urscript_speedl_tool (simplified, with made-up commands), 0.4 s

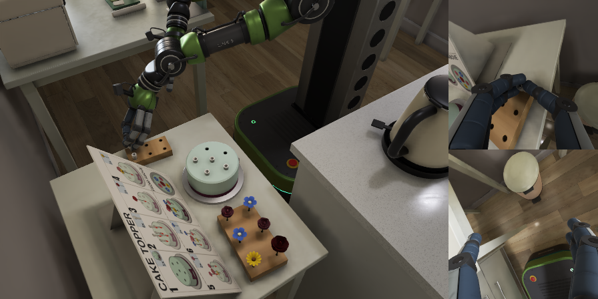R -172 703 878, -24 92 -31, -17 27 95, 126, tips 0 -75 146, 12 74 147, -12 74 147. L -242 682 597, -28 58 -76, -66 45 59, 0, tips 0 8 144, 12 -5 144, -12 -12 147. Base. Camera 730, 0 77 64, 100 0 0

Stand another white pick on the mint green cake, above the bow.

right: speedl(in_tool([0.000, 0.000, 0.000, 0.00, 0.00, 0.00]), a=5)
right: rq_move(0)
right: set_thumb([0.000, 0.000, 0.000])
right: set_index([0.000, 0.000, 0.000])
right: set_middle([0.000, 0.000, 0.000])
left: speedl(in_tool([0.037, -0.088, -0.067, 0.01, -0.01, -0.01]), a=5)
left: rq_move(255)
left: set_thumb([0.000, 0.004, 0.002])
left: set_index([0.000, 0.000, 0.000])
left: set_middle([0.000, 0.000, 0.000])
set_base([0.000, 0.000, 0.000])
